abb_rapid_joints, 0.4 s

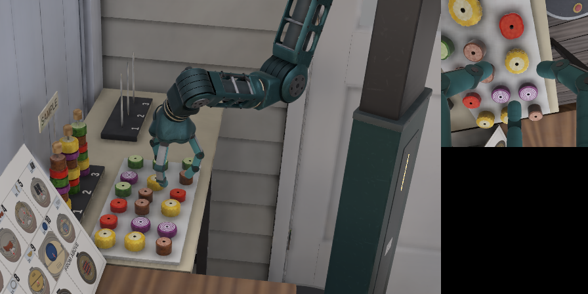R joints -73 12 95 -42 -105 -99, 256 325 112, 0 0 -100, -94 35 0, 59, tips 0 -38 152, 33 19 153, -33 19 153. Torso joints 769. Base. Camera -451 1400 894, 42 -77 -48, -86 -51 6
MoveAbsJ [-72.7,12.1,95.5,-41.8,-105.1,-99.3], vmax, fine, tool0;
g_MoveTo 58.6;
Set_thumb [0.0,-37.6,152.3];
Set_index [32.6,18.8,152.6];
Set_middle [-32.5,18.8,152.6];
Set_torso [769.1];
Set_base [0.0,0.0,0.0];

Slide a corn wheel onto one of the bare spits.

MoveAbsJ [-72.7,12.2,96.4,-42.0,-105.8,-100.0], vmax, fine, tool0;
g_MoveTo 58.9;
Set_thumb [0.0,-37.5,152.3];
Set_index [33.1,18.6,152.6];
Set_middle [-33.1,18.5,152.6];
Set_torso [727.6];
Set_base [0.1,0.0,0.0];
